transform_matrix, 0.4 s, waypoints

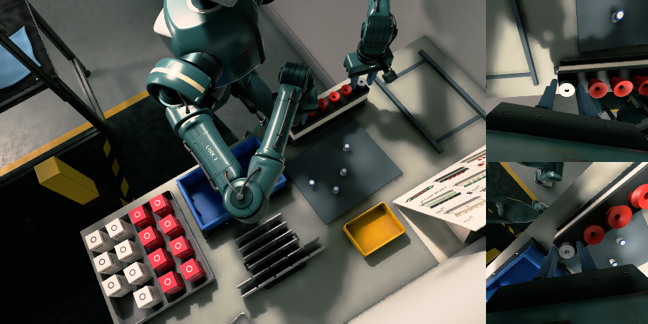R 296 -99 114, 0 0 -100, 88 48 0, 36. L 425 83 114, 0 0 -100, -79 -61 0, 36. Base. Camera 479 -546 1028, -26 28 -92, 89 43 -13
right matrix: -0.480 0.877 -0.005 0.296 0.877 0.480 0.003 -0.099 0.005 -0.003 -1.000 0.114; gripper: 0.036
left matrix: 0.610 -0.792 -0.001 0.425 -0.792 -0.610 -0.002 0.083 0.001 0.002 -1.000 0.114; gripper: 0.036
base: 0.000 0.000 0.000

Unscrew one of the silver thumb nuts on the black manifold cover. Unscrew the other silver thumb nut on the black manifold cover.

right matrix: 0.400 0.916 -0.008 0.296 0.916 -0.400 -0.003 -0.099 -0.006 -0.006 -1.000 0.112
left matrix: -0.251 -0.968 0.003 0.425 -0.968 0.251 -0.002 0.084 0.001 -0.003 -1.000 0.114
